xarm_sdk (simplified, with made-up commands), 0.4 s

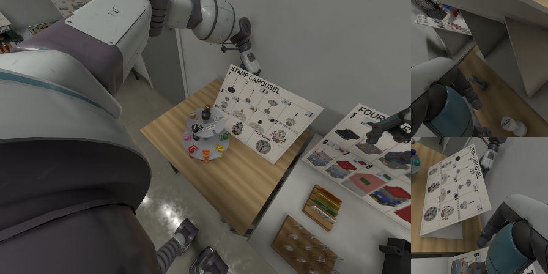R 622 -162 314, 10 -5 -99, 50 87 0, 16, tips 21 33 153, 23 83 154, 9 55 93. L 845 348 128, 17 -4 -99, 18 98 0, 19, tips 22 -30 153, 22 -86 155, 9 -55 93. Base. Head 44 57. Camera 186 49 620, 39 38 -84, 69 -72 0
right.set_servo_cartesian([621.6, -162.4, 314.3, 179.9, 6.4, 149.9])
right.set_gripper_position(112)
right.move_thumb(21.1, 32.9, 153.1)
right.move_index(22.8, 83.2, 154.3)
right.move_middle(8.8, 54.6, 92.6)
left.set_servo_cartesian([845.2, 348.1, 128.4, -179.8, 9.9, 169.5])
left.set_gripper_position(139)
left.move_thumb(21.5, -30.4, 152.7)
left.move_index(22.4, -85.7, 154.6)
left.move_middle(8.6, -54.7, 92.7)
base.move(0.0, 0.0, 0.0)
head.move(43.9, 57.1)

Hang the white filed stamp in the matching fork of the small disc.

right.set_servo_cartesian([621.2, -162.6, 314.3, 179.8, 6.4, 149.9])
right.move_thumb(21.3, 32.7, 153.1)
right.move_index(22.8, 83.1, 154.3)
right.move_middle(8.8, 54.9, 91.9)
left.set_servo_cartesian([842.5, 349.4, 126.8, -180.6, 9.9, 170.9])
left.move_thumb(21.7, -30.4, 152.7)
left.move_index(22.2, -85.9, 154.6)
left.move_middle(8.6, -54.7, 92.8)
base.move(0.1, 0.1, 0.0)
head.move(43.9, 57.0)
